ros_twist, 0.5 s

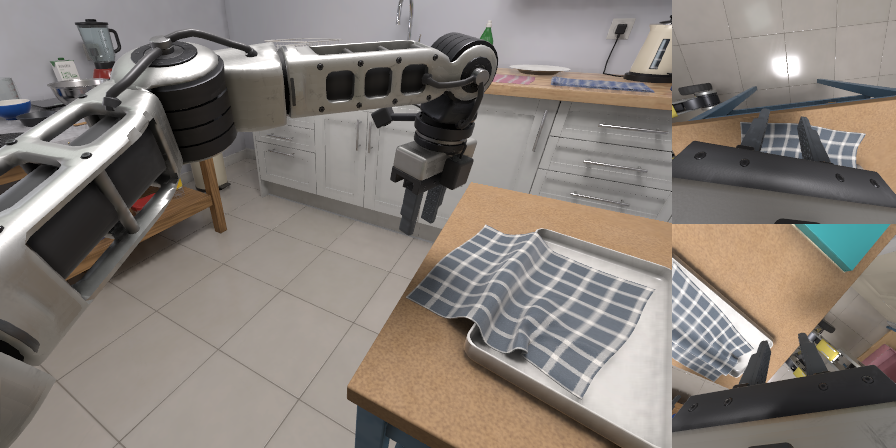R 381 -219 165, 0 0 -100, -71 -70 0, 40. L 550 130 78, 6 10 -99, 92 -38 2, 41. Base. Head 28 31. Camera 119 42 327, 76 40 -52, 47 -88 0

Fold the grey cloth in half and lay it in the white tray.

right_twist: {linear: {x: 0.037, y: 0.025, z: -0.024}, angular: {x: 0.00, y: -0.01, z: -1.07}}
right_gripper: {position: 0.040}
left_twist: {linear: {x: 0.055, y: -0.121, z: -0.042}, angular: {x: -0.19, y: 0.12, z: 0.19}}
left_gripper: {position: 0.041}
cmd_vel: {linear: {x: 0.000, y: 0.000}, angular: {z: 0.000}}
head: {pan: 0.00, tilt: 0.00}
